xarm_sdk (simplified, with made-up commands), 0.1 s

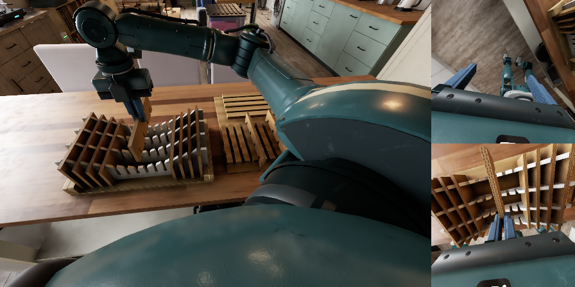R 479 -166 169, -1 0 -100, -63 -77 0, 7. L 318 243 295, 0 0 -100, 0 -100 0, 110. Base. Head -46 49. Camera 84 -56 465, 46 -47 -75, -72 -70 0
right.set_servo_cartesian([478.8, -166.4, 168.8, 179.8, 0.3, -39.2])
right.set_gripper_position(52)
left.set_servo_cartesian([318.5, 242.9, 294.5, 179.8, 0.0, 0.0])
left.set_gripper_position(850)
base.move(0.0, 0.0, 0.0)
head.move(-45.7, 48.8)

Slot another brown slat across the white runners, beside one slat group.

right.set_servo_cartesian([505.8, -129.5, 159.7, 180.2, 0.1, -39.1])
right.set_gripper_position(0)
left.set_servo_cartesian([318.2, 243.0, 294.6, 179.7, 0.0, 0.0])
